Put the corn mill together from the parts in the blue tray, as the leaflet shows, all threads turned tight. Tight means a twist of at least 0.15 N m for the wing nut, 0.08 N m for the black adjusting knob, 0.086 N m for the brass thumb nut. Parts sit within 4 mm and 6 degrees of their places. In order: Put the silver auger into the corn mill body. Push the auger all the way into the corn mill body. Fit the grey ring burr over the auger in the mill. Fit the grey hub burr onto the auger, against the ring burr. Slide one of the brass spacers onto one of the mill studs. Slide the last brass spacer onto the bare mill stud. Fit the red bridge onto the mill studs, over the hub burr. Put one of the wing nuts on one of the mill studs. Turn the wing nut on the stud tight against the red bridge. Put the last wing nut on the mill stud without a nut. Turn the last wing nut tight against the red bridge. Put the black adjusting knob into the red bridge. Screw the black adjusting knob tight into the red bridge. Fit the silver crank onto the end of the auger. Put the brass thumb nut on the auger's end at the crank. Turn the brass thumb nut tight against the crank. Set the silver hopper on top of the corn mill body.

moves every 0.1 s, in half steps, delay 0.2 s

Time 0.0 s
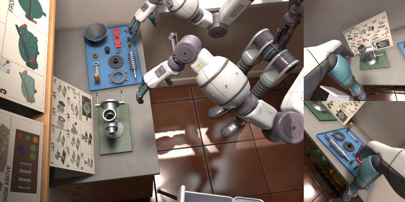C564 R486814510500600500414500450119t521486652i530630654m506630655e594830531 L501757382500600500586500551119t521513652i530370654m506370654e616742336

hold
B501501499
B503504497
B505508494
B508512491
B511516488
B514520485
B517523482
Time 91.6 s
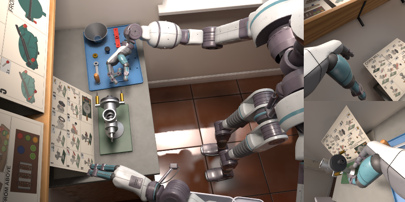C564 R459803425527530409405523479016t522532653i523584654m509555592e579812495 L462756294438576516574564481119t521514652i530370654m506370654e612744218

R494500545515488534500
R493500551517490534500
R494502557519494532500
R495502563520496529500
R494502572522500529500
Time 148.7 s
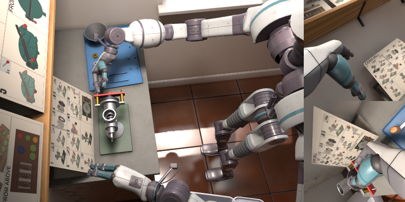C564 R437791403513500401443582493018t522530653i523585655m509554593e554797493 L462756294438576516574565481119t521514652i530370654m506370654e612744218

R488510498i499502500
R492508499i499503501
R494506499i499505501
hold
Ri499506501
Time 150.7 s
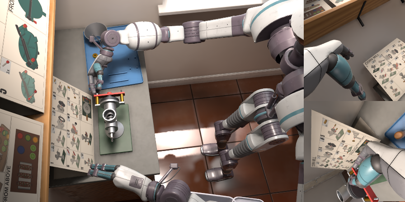C564 R433795403512500401442581493017t522530653i523582654m509554593e552797490 L463756294438576516574564481119t521514652i530370654m506370654e612744218

R502520498i496519502
R504520497i496520501
R504520497i495521501
Ri495522501
Ri495523501
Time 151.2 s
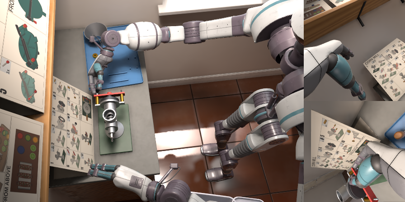C564 R433796403512500401442581493017t522530653i524581654m509554593e552798490 L463756294438576516574564481119t521514652i530370654m506370654e612744218

Ri494524501
Ri494525501
R506522497i494526501
R508526499i493527501
Ri493527500
Ri492528500
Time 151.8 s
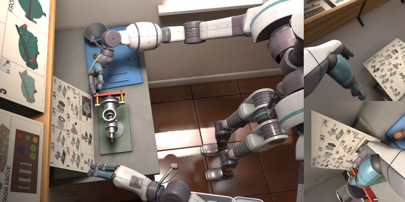C564 R434796403512499401441581492017t522530653i524582654m509554593e553798490 L463756294438576516574564481119t521514652i530370654m506370654e612744218

R508522497i492527500
Ri492527500
Rt500501500i492525500
R504524497
R504522497
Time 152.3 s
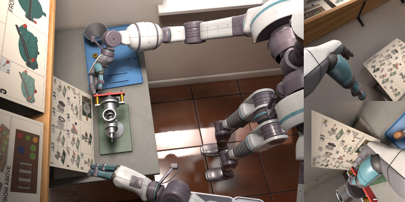C564 R434796403512500401441580493018t522530653i523585655m509554593e553798490 L463756294438576516574564481119t521514652i530370654m506370654e612744218

R500520502
R499518508
R498516525503498495500
R496516543506498499500
R504518566508498501500i493518499
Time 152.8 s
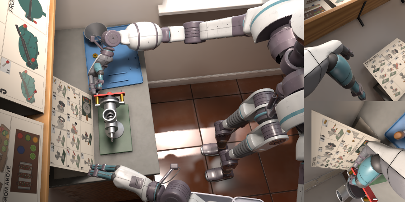C564 R433796406513500401441580493023t522531653i521595656m509554593e552798491 L463756294438576516574565481119t521514652i530370654m506370654e612744218

R510510581509498505500i499494500
R516506593514498510500i502480500
R522518596516498514500i503480499e535480560
R524520596518498516500i502487499
R524518596521498519500
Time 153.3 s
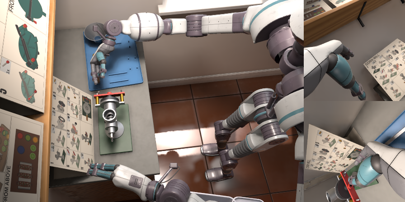C564 R437800428514513402434576501019t522531653i522588655m509554593e558794502 L463755294437576516574565481119t521514652i530370654m506370654e612744218

R523518592523498521500
R525516587526500523500
R526514583526500525500
R526514583528500526500
R524516581528502526500
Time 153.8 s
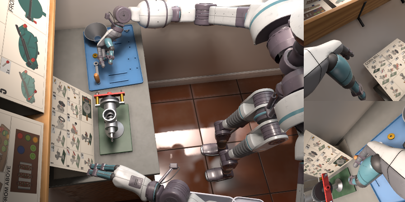C564 R442804450509534406422561514017t522531653i523585655m509554593e571789518 L462755294437576516574565481119t521514652i530370654m506370654e612744218

R524514579528506524500
R525516577527508522500
R525514577527512520500
R525514573527514520500
R525514571527518518500
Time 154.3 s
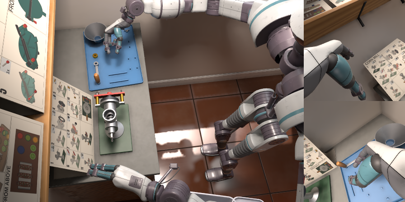C564 R447808471494557418412536532017t522531653i523585655m509554593e587783530 L462755294437576516574565481119t521514652i530370654m506370654e612744218

R524514569527518518500
R524514569529518516500
R524512565528520512500
R521512562525522508500
R519512558522524501500
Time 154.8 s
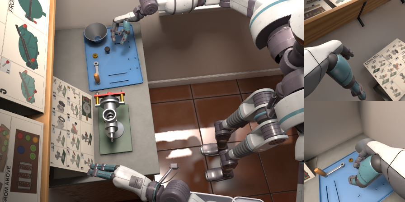C564 R453811491472573438416512552017t522531653i523585655m509554593e603778539 L462755294437576516574565481119t521514652i530370654m506370654e612744218

R516512552521524493500
R513510549520526487500
R511512545520528483500
R511510545519530479500
R510508543519530479500
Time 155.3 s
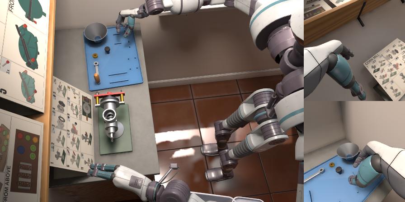C564 R457814505465585460430504571017t522531653i523585655m509554593e606779539 L462755294437576516574565481119t521514652i530370654m506370654e612744218

R510508543519530479500
R510512539517530477500
R507514537517528475500e450496491
R505516534516526473500e444496488
R502518530516524471500
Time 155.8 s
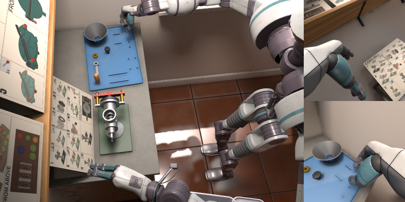C564 R460817517474595482452503587017t522531653i523585655m509554593e598778537 L462756294438576516574564481119t521514652i530370654m506370654e612744218

R502520526516522471500
R503524524514518472500
R504528526511516476500
R504526526508512483500
R505524521506508487500
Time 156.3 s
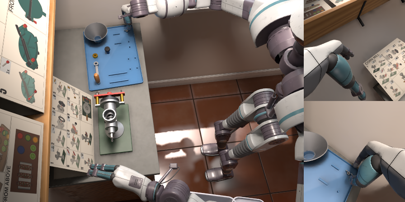C564 R461823526494600497469501595017t522531653i523585655m509554593e585779533 L462756294438576516574564481119t521514652i530370654m506370654e612744218

R505518518
R504514514501502496500
R503508508
hold
hold
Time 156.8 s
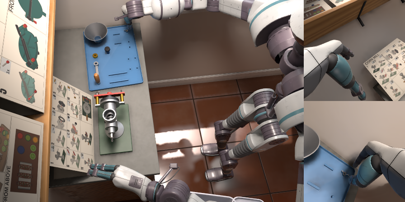C564 R462827530500600500473500596017t522531653i523585655m509554593e582780531 L462756294438576516574564481119t521514652i530370654m506370654e612744218

hold
R500506500t500503500i501495500
R500512502t500505500i501494500
R498522502i501494500
R498528502t499505500i500494500
R500532502t499505500i500494500
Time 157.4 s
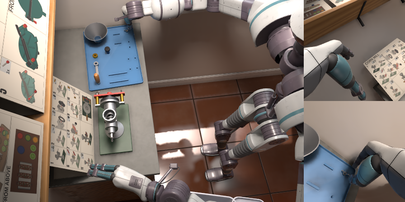C564 R462830530501600500473500596010t522536653i524579655m509554593e583781531 L462756294438576516574564481119t521514652i530370654m506370654e612744218

R500530502t500505500i501494500
R500528500t500505500i501494500
R500524500t500505500i500494500e500504498
R500518500t500505500i500494500
R500510500t500505500i501495500
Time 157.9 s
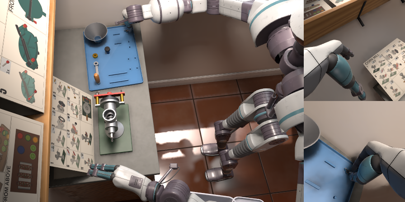C564 R462837530501600500473500596000t521543654i524570656m509554593e583783529 L462756294438576516574564481119t521514652i530370654m506370654e612744218

Rt500505500
R500502500t500502499i500496499
Rt501511496i502488496m500500498
Rt503520492i504478491m500500496
Rt503527489i505472488
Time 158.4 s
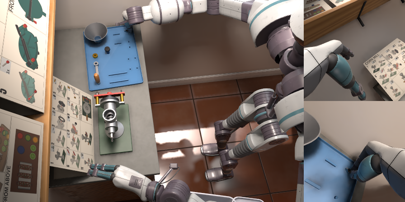C564 R462838531500600500473500596000t521547653i525565655m509554591e583783529 L462756294438576516574564481119t521514652i530370654m506370654e612744218

Rt504526489i505473488m500500496
Rm500500496
Rm500500496
R500498500t505525490m500500496
R500492500
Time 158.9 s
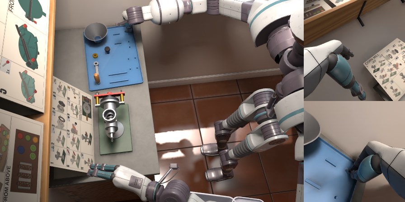C564 R462838530500600500473500596000t520548653i525565655m509554585e583783529 L462756294438576516574564481119t521514652i530370654m506370654e612744218

R500486500500500502500m500500496
R501474496499498506500
R503466490498496512500
R503456477495494519500m500501498
R505454465491490522500
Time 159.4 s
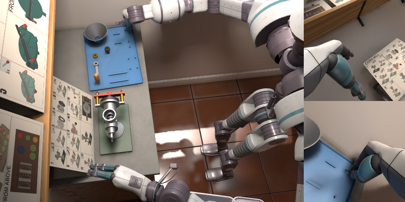C564 R462832529494600499471499596000t520548653i525565655m509554580e585782531 L462756294438576516574565481119t521514652i530370654m506370654e612744218

R506450447488488526500e546488522
R506454430486486528500e547494519
R504458417484482529500e544502512
R503464411483480525500e537510505
R500462405481480523500e528512498
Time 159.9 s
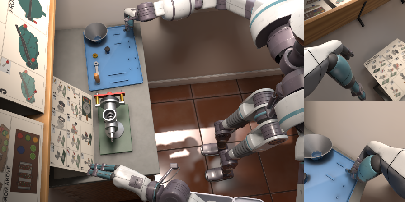C564 R463821514474596487460501592000t520548653i525564655m509555579e596781536 L462756294438577516574564481119t521514652i530370654m506370654e612744218

R500470403478482517500e519516493
R500476403473480510500
R498478405471480506500t506525490m500501500
R496484406470480502500
R497490408469480498500
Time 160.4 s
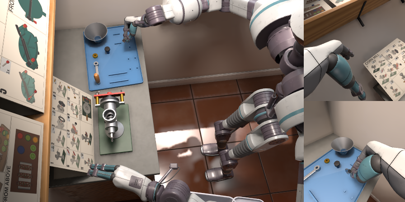C564 R463812485466585461443514581000t520548653i525564655m509556579e600785533 L462756294438576516574564481119t521514652i530370654m506370654e612744218

R497492409467482495500e481520481
R496492414465484493500
R494492416464484491500
R496494418464484489500
R497494422464486489500
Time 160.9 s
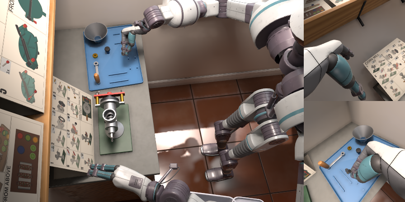C564 R462809461478571433433539563000t521548653i525564655m509556579e595791527 L462756294438576516574564481119t521514652i530370654m506370654e612744218

R495496424466486489500
R495496426466488489500
R496496428464490487500t507526490i505474488
R496496430464490487500
R496496430466490487500
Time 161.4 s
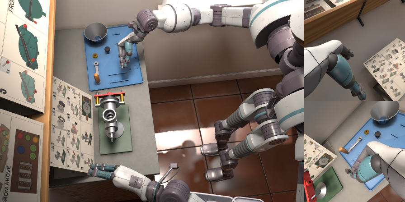C564 R462807442492551414433561542000t521548653i525564655m509556579e588799518 L462756294438576516574564481119t521514652i530370654m506370654e612744218

R498498432466492487500
R498500432466492487500
R500500433470494488500
R501498437476496489500
R504500445483496492500
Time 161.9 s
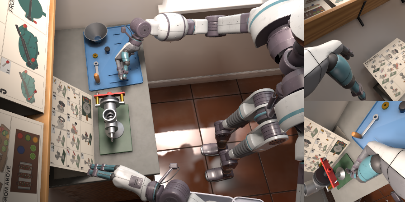C564 R462805424503523403438577516000t521548653i525565655m509556579e583807505 L462756294438577516574564481119t521514652i530370654m506370654e612744218

R504502455487498496500
R504502469
R503500481
R501498492500500500500
R500500498
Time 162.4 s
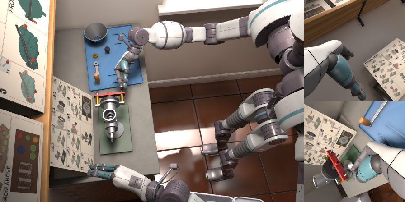C564 R463804413506514401441581508000t521548653i525565655m509556579e582811499 L462756294438576516574564481119t521514652i530370654m506370654e612744218

hold
hold
hold
R500500498499496506500
R497500496497494510500
R497502494496494511500
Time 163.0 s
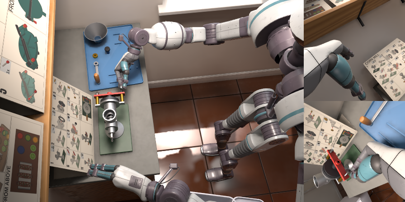C564 R463805412507513401439579506000t521548653i525565655m509556579e582811499 L462756294438576516574564481119t521514652i530370654m506370654e612744218

R499500494496496511500
R501500492
R501500492
R501500492t508526489
R501500492
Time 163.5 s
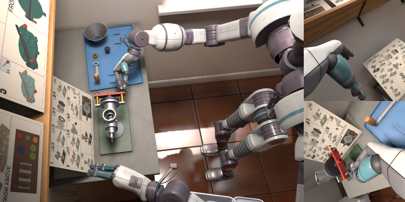C564 R463805411509512401435576503000t521548653i525565655m509556579e582812497 L462756294438576516574564481119t521514652i530370654m506370654e612744218

R500500500
hold
hold
hold
hold
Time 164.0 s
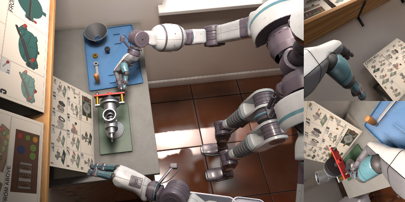C564 R463805411509511401435576503000t521548653i525565655m509556579e582813497 L462756294438576516574564481119t521514652i530370654m506370654e612744218

hold
R500500500500498500500
R500500502502496500500
R501500504504496501500
R501500504504496501500
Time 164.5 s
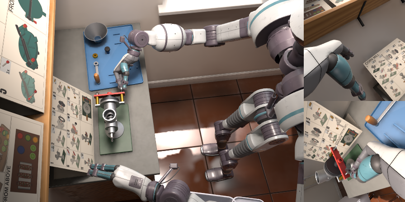C564 R463805411510512401435576502000t521548653i525565655m509556579e582812497 L462756294438576516574564481119t521514652i530370654m506370654e612744218

hold
R500500498
R501500494
R501498492
R501500492
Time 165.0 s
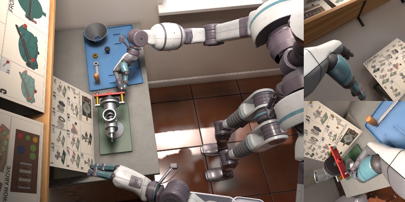C564 R463805411512514402434575503000t521549653i525565655m509556579e581811498 L462756294438576516574564481119t521514652i530370654m506370654e612744218

R501500490500498500500
R503500490
R503500490
R503500490
R501498492
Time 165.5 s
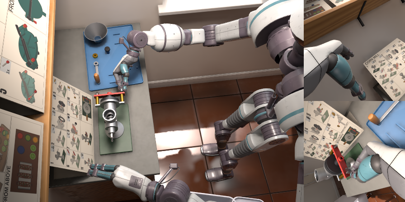C564 R463805408512514402434575502000t522548653i525565655m509556579e580812497 L462756294438576516574564481119t521514652i530370654m506370654e612744218

R501498494
R500500500
hold
hold
hold
hold
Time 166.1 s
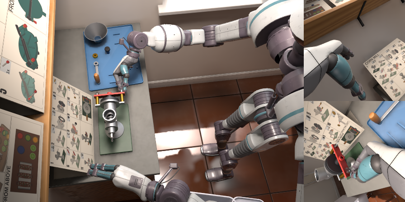C564 R464805408512514402434575502000t522548653i525565655m509556579e580812496 L462756294438576516574564481119t521514652i530370654m506370654e612744218

hold
R500500500501500496500
R502498498503500481500
R502496498504500469500
R504496497505500463500
R502496498504500461500
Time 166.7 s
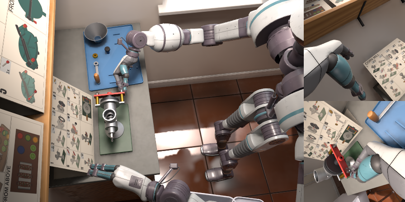C564 R464804408514514402446584504000t521548653i525565655m509556579e577810497 L462756294438576516574564481119t521514652i530370654m506370654e612744218

R502496498504500461500
R502498498505498467500
R501498496503498481500
hold
hold
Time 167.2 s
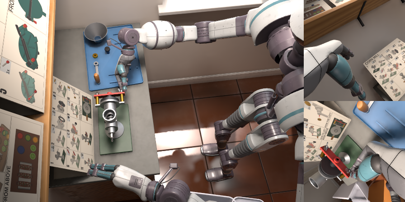C564 R464804408517513402470595507000t521548653i525565655m509556579e568805497 L462756294438576516574564481119t521514652i530370654m506370654e612744218

hold
R500500500
R498500502
R499500504
R499500506
hold
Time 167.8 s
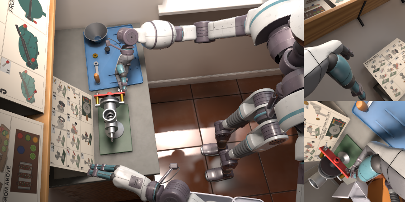C564 R464804408518513402469595507000t522548653i525565655m509556579e568805497 L462756294438576516574564481119t521514652i530370654m506370654e612744218

hold
R500500502
hold
Rt508525490
hold
R500500500
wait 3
Rt508524490i505475489
R499500504501500494500t504512496i502488496
R499500508503500490500t500499500i501500500
R498500512501500496500i500501500
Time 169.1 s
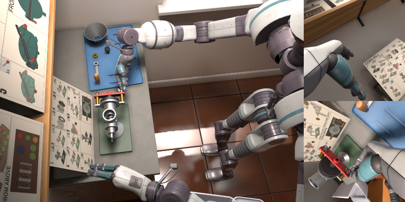C564 R465804408518513402471595507000t522548653i525565655m509556579e567805497 L462756294438576516574564481119t521514652i530370654m506370654e612744218

R497500519499500506500
R498494525496500511500t501500500i499500500
R501486524494500513500t501499500i500501500
R504476516488502518500t500495500i499507500m500499503
R507468505485504524500t500492500i499511500m500500507
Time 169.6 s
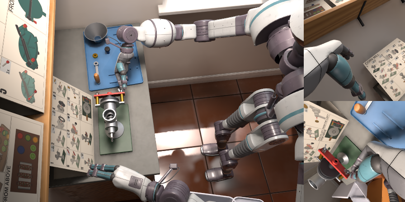C564 R464803412518512402468595506000t522546653i525567656m509556579e569804499 L462756294438576516574564481119t521514652i530370654m506370654e612744218

R510464499484504529500t499489500i498513500m500500507
R509462495484502529500t500489500i499511499m500500503
R510470488485502522500t500490500i499509499m500498506
R507478481488502516500t500495500
R505488477m500499505
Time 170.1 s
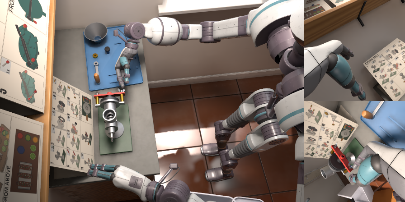C564 R466794413514504401448585496015t522533653i523582655m509555586e578810499 L462756294438576516574565481119t521514652i530370654m506370654e612744218

R501496478498500502500
R494500485m500501502
R485502494
R477510497
R473520498
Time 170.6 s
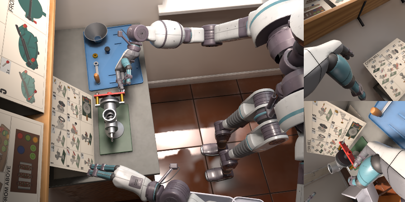C564 R465792408513501401443582493020t521529653i523586654m509554593e578811496 L462756294438576516574564481119t521514652i530370654m506370654e612744218

R481532497
R494538499i499503501
R514536500i499504501
R529526502i499504501
R537510503
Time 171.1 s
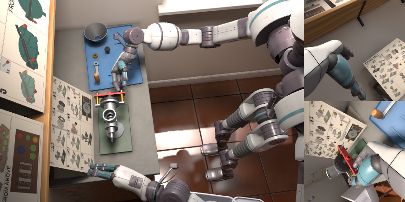C564 R462798408513500401443582493020t521529653i523585655m509555593e578812494 L462756294438577516574564481119t521514652i530370654m506370654e612744218

R537494505
R529478504
R518468501i500498499
R500462500i500497499
R486466498i500496499
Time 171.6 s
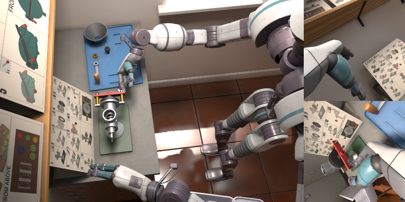C564 R470798408513501401443582493022t521529653i522590655m509555593e584813497 L462756294438576516574565481119t521514652i530370654m506370654e612744218

R471478496i500496500
R465492495i500496500
R465508495
R471524494
R485534496i499502500
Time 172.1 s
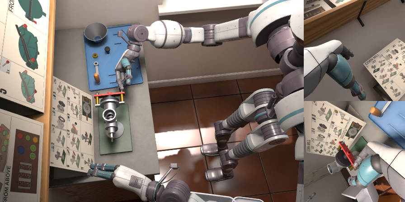C564 R464792408513501401444582493019t521529653i523583655m509555593e576811495 L462756294437576516574565481119t521514652i530370654m506370654e612744218

R500538498i499503500
R518534501i499505500
R533526501i499507501
R539506502i499504501
R537488503
